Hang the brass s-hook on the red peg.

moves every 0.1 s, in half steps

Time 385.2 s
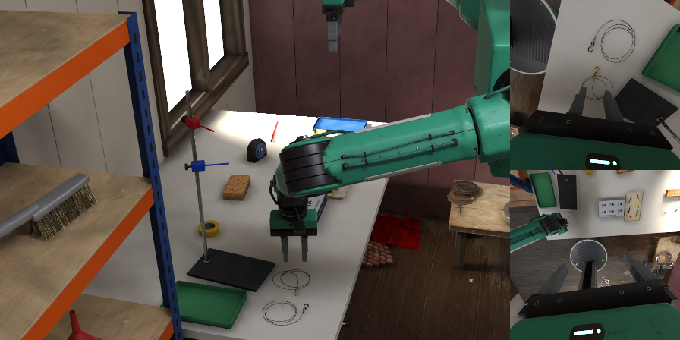C529 R537643662501600499520500598110e588600738 L507768617500600500400500509034e515658541

L498570502500516502500
L498554500500508502500e512536521
L500538500e510526515
L500522500e507516507
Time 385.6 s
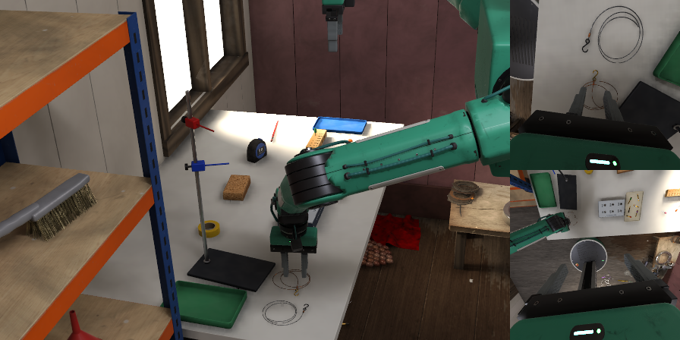C529 R537643662501600499520500598110e588600738 L507778618500600500401500514034e517666545

Le503508506
L500500496
hold
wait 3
L502496496
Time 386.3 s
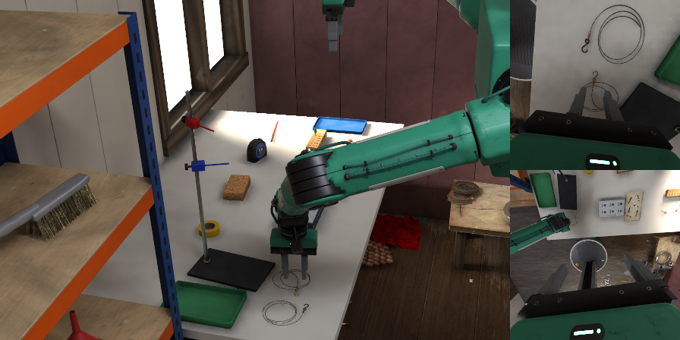C529 R537643662501600499520500598110e588600738 L507779617500600500401500514034e517667545

hold
hold
hold
L504500498500502500481
L504502496
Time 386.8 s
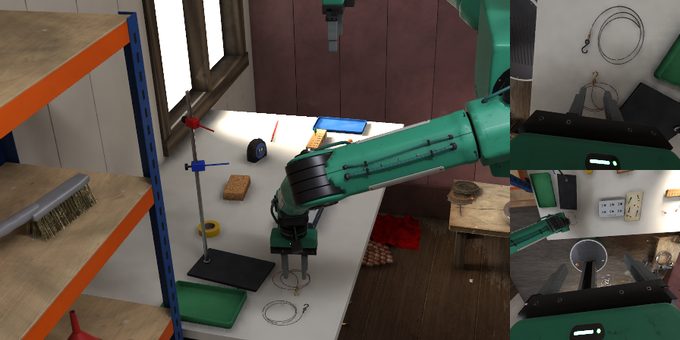C529 R537643662501600499520500598110e588600738 L507779617500600500401500514034e517666545

L503504494500500500500
L503506490
L503508490
L503508492
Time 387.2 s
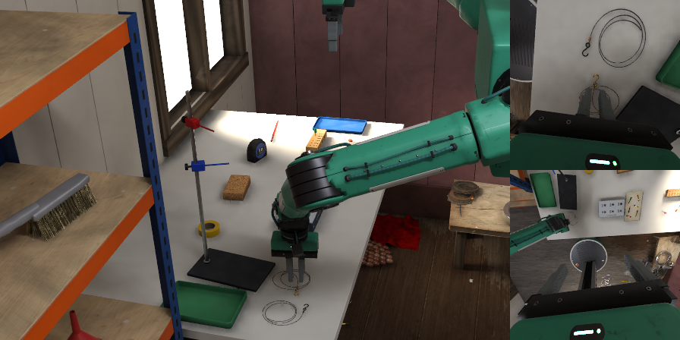C529 R537643662501600499520500598110e588600738 L507781616500600500401500514015e518667544

L503508494
L503508494
L503508494502498500500
L501508494
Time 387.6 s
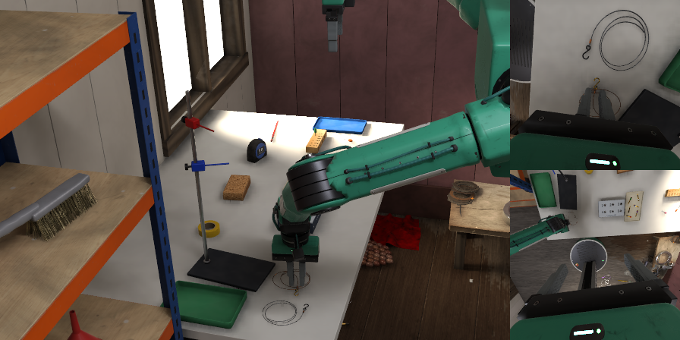C529 R537643662501600499520500598110e588600738 L507783615500600500401500514015e518669543

L502508496
L504510498
L504510498
L502508498
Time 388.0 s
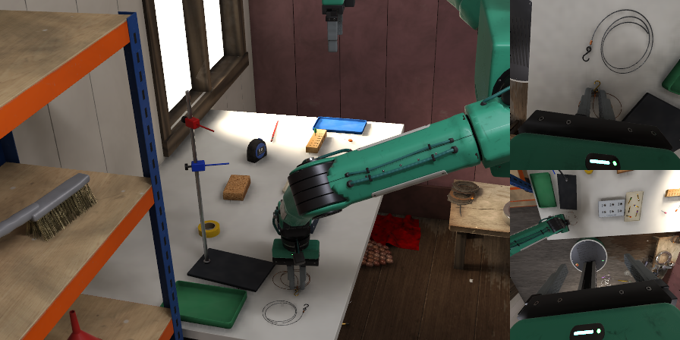C529 R537643662501600499520500598110e588600738 L508785614500600500401500514015e519670543

L500504498
L502502498
L502502498
L502504498
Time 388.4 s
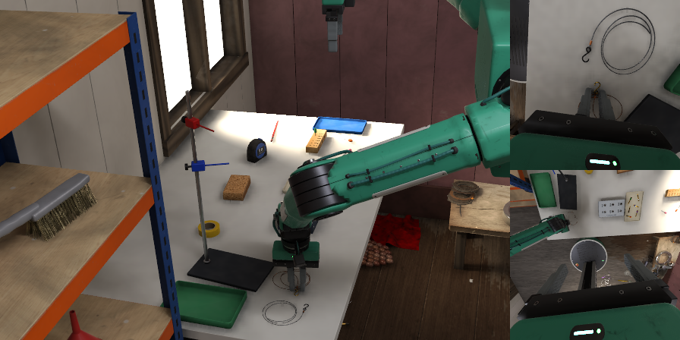C529 R537643662501600499520500598110e588600738 L508786614500600500401500514015e519671543

hold
L502498498
hold
hold
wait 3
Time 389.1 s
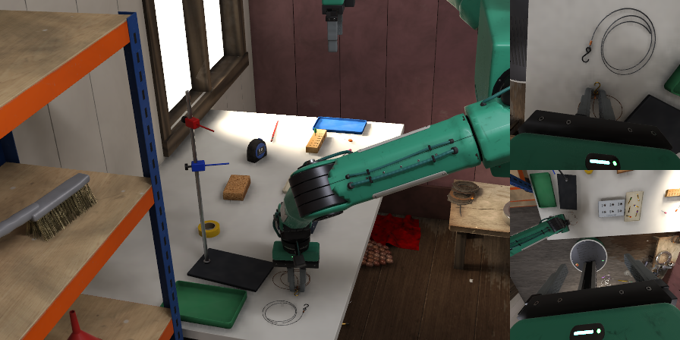C529 R537643662501600499520500598110e588600738 L508787614500600500401500514015e519671543

L502498500500500500493
L502498500500500500493
hold
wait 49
L500494498
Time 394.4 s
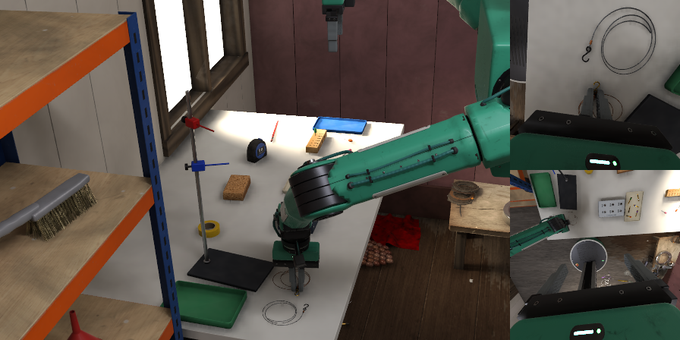C529 R537643662501600499520500598110e588600738 L508787614500600500401500514007e519671544

L500488498
L502476498
L502468498
L502466498
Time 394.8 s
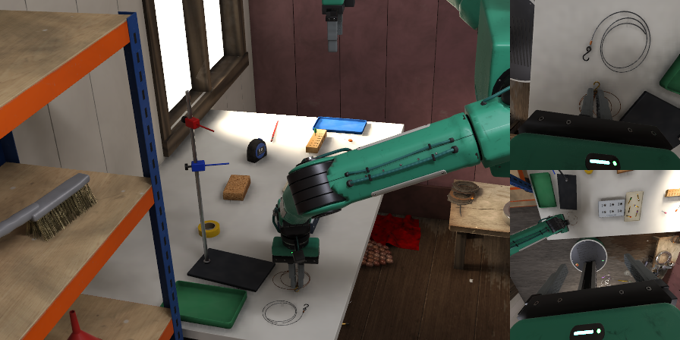C529 R537643662501600499520500598110e588600738 L507782614500600500401500514007e518669542

L504470498
L502480498
hold
hold
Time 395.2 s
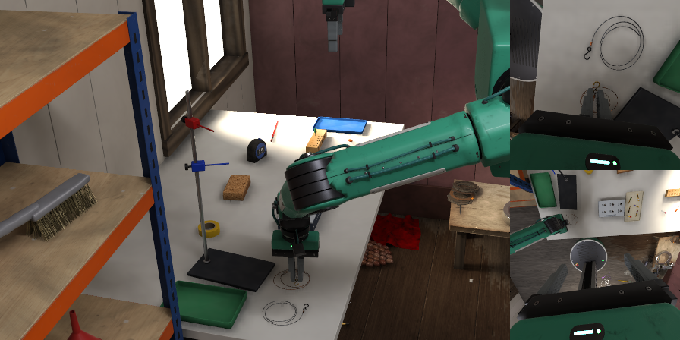C529 R537643662501600499520500598110e588600738 L507779614500600500401500514007e517666541

hold
hold
L502482498
L502464498500502500500
L498444498500508502500e489460491
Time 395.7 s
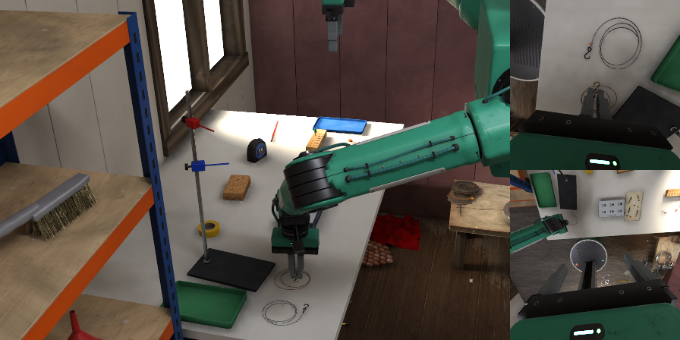C529 R537643662501600499520500598110e588600738 L507775614500600500401500514007e516664540

L494430499503518506500e486448485
L488414499509534511500e485434473
L482406500512550517500e488430461
L476406501515556523500
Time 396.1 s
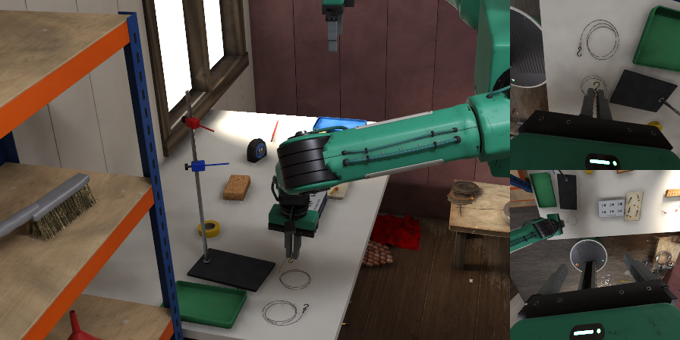C529 R537643662501600499520500598110e588600738 L505759614493600506407491536007e513651534

L476412501515554527500
L474416503513552531500
L472418503514550533500e500442462
L470422503512548537500
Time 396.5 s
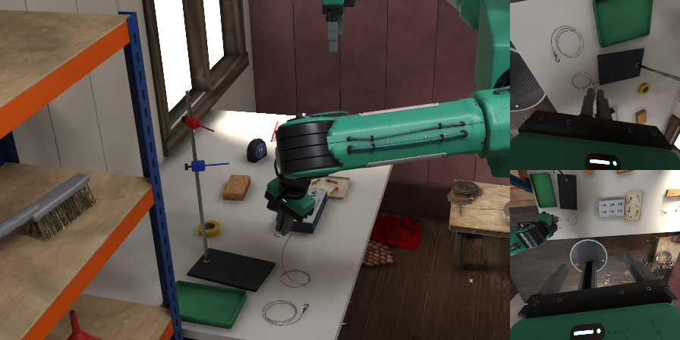C529 R537643662501600499520500598110e588600738 L500743615480596520428472563007e513638525

L468424504512546539500
L468426504511544541500
L466426504509542543500
L468428506507540545500
